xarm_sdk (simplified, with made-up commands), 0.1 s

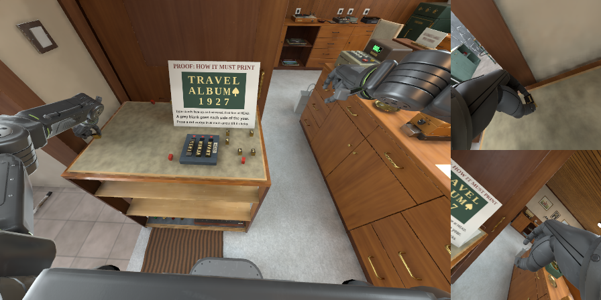R 545 -266 316, 47 0 -88, 88 0 47, 19, tips 12 18 104, 13 61 105, 6 37 63, -9 34 55, -18 33 50. L 591 606 71, 25 6 -97, 23 -97 0, 8, tips 13 -25 104, 13 -54 105, 6 -36 56, -8 -33 50, -17 -33 45. Base. Camera 132 4 537, 64 3 -76, 5 -100 0
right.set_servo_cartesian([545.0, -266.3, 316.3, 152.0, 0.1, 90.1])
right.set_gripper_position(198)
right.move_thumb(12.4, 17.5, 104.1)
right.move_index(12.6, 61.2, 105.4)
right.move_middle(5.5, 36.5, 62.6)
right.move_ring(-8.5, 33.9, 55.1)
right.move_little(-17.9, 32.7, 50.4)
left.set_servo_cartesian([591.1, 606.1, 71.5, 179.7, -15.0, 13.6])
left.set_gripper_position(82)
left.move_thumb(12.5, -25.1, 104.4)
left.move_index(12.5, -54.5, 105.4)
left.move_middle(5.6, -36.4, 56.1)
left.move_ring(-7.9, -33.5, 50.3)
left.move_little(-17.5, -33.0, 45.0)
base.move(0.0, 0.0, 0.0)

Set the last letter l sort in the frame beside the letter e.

right.set_servo_cartesian([544.7, -266.1, 316.4, 152.0, 0.1, 90.1])
right.set_gripper_position(201)
right.move_thumb(12.5, 17.4, 104.1)
right.move_index(12.3, 61.4, 105.3)
right.move_middle(5.5, 36.6, 62.7)
right.move_ring(-8.6, 33.9, 55.3)
right.move_little(-17.2, 32.9, 50.0)
left.set_servo_cartesian([585.3, 581.4, 96.3, 178.9, -14.4, 2.6])
left.set_gripper_position(0)
left.move_thumb(13.7, -38.6, 99.8)
left.move_index(14.7, -40.2, 101.0)
left.move_middle(5.6, -36.5, 53.6)
left.move_ring(-7.9, -33.6, 49.5)
left.move_little(-17.3, -32.9, 44.2)
base.move(0.0, 0.1, 0.0)
